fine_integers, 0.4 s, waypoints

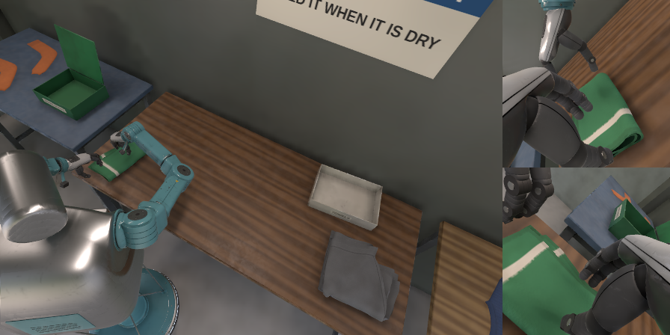R 594 -47 98, 4 6 -100, 60 80 7, 51, tips 15 14 124, 22 79 125, 4 80 125. L 479 57 106, 17 -16 -97, -75 62 -23, 53, tips 15 -13 125, 21 -81 125, 4 -81 125. Base. Camera -277 -457 1166, 56 -15 -81, -12 -99 10
59429,-4716,9784,9810,29579,1051,5062,1478,1413,12434,2152,7933,12537,367,8018,12531,47922,5749,10602,-12952,27476,-3272,5276,1533,-1294,12454,2136,-8083,12524,368,-8057,12491,0,0,0

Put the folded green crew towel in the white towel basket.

59886,-6560,9527,10089,29439,1207,5049,1490,1385,12433,2148,7954,12538,371,8025,12526,48298,4086,10454,-16536,25245,-2614,5310,1542,-1268,12454,2135,-8104,12525,370,-8064,12486,-3,-3,0
